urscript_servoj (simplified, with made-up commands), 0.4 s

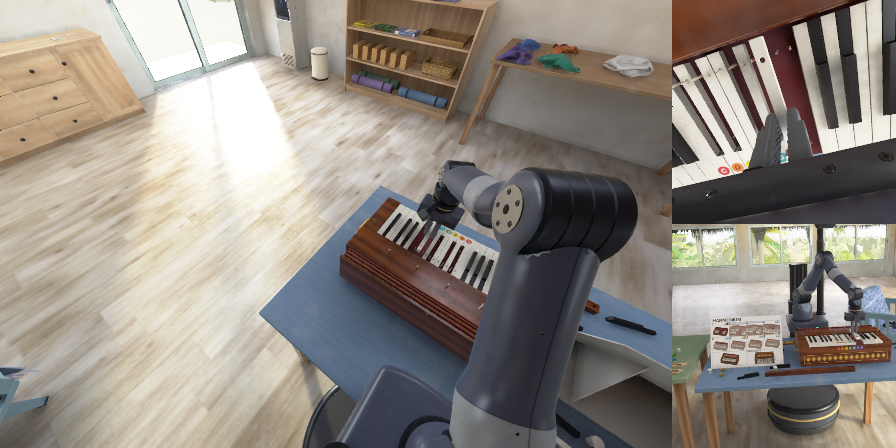R joints -27 49 68 0 63 27, 545 246 168, 1 0 -100, 0 100 0, 10. Torso joints 495. Base. Camera 2 201 775, 50 38 -78, 61 -79 0
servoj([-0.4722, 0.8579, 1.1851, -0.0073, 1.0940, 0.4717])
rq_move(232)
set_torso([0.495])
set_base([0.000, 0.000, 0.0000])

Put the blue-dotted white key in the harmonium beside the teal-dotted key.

servoj([-0.4702, 0.8700, 1.1959, -0.0080, 1.0723, 0.4790])
rq_move(255)
set_base([0.000, 0.000, -0.0003])
